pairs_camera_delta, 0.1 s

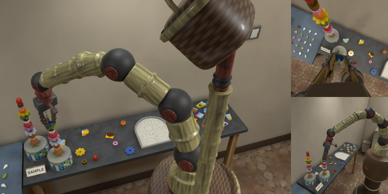R -461 117 1405, -13 65 75, 73 -45 52, 29. Base. Camera 2047, -1 -77 -64

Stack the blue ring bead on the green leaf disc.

position x=+0 y=+0 z=+0 grip=+15 | base forward=+0 left=+0 turn_left=+0.0
